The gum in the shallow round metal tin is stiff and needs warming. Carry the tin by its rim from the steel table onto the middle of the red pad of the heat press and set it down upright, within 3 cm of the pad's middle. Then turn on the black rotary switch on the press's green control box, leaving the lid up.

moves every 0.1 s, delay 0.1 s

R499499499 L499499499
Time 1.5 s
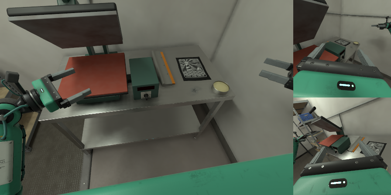C551 R606579354423506563563513576110e624633251 L440585340573508568567512427110e389644236

R502491498500500498500
R508478496499499496500
R513466496498498494500
R516458496497497492500
R516453498497497491500
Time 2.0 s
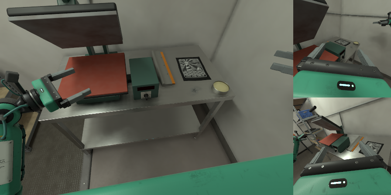C551 R612563353421517560561509578110e635622255 L440585340573508568567512427110e389644236

R515451502497497491500
R513452508498497492500
R510452514499497494500
R506456523500497496500
R502461532502497498500
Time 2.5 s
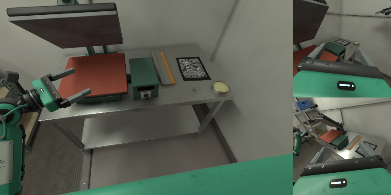C551 R618540360421527554558505582110e651592266 L440585340573508568567512427110e389644236

R498471539504499502500
R495483546506502506500
R492497549507505509500e505470505
R490509549508507511500e500490507
R488519545508509513500e494514513
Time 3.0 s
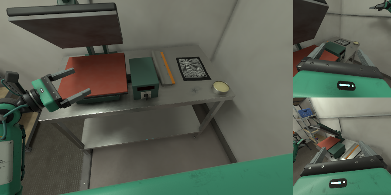C551 R615534388421510561562504579110e655572271 L440585340573508568567512427110e389644236

R486525542507510514500
R484530537506512514500
R484532532504513513500
R484533527503513513500
R485532522502514513500
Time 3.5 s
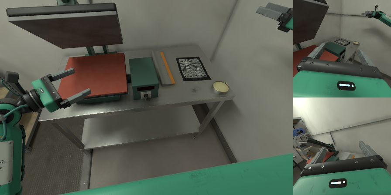C552 R608549405436489576574514565110e648590277 L440585339573508568567512427110e389644235

R486534519501515512500
R487533516500514511500
R487532514498514511500
R488533513497515511500
R488533510496515510500
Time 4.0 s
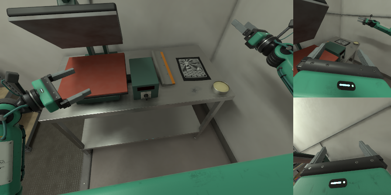C552 R602569415463480590584533542110e644601277 L440585339573508568567512427110e389644235

R488534508495514509500
R490535507493514508500
R492539507491514508500e499490515
R494541505489513505500
R494545502487511502500
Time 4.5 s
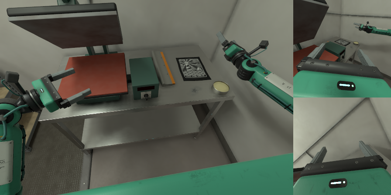C552 R597593420493493599586550510110e645594283 L440585339573508568567512427110e389644235

R498543499485509499500
R500542497484507497500
R503540494484505495500
R506539491483504493500
R508536488484503492500
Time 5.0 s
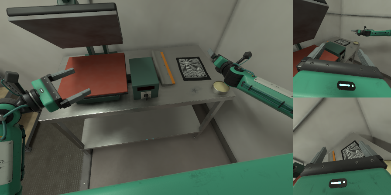C552 R598617418505524597590541485110e645590287 L440585339573508568567512427110e389644235

R509535486484502492500
R512534483484501492500
R513533481484501492500
R515533478483502492500
R516530477483502492500
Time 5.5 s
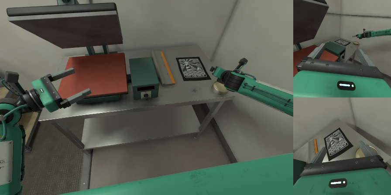C552 R606636408514551585594520473110e647585286 L440585339573508568567512427110e389644235

R516529476484502492500
R517528475485503492500
R515523478487503493500
R511517483489502495500
R507510489493501497500
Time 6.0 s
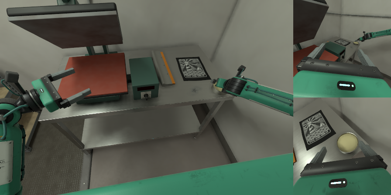C552 R614649397524568569594501467110e648582285 L440585339573508568567512427110e389644235

hold
R500499498
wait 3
R499498499
R499497499
R499497499
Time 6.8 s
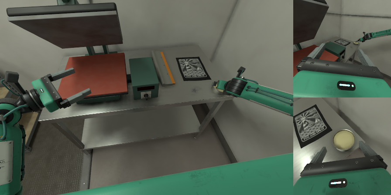C552 R614650396525568569594500466110e649582285 L440585339573508568567512427110e389644235

hold
hold
R503507505
R507517511
R508521514
R509520514
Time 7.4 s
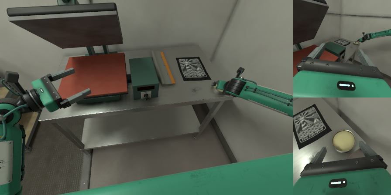C551 R616655400525568569594500466110e646586287 L440585340573508568567512427110e389644236

R507516513
R506513513
R505509512
R504506510
R502502505
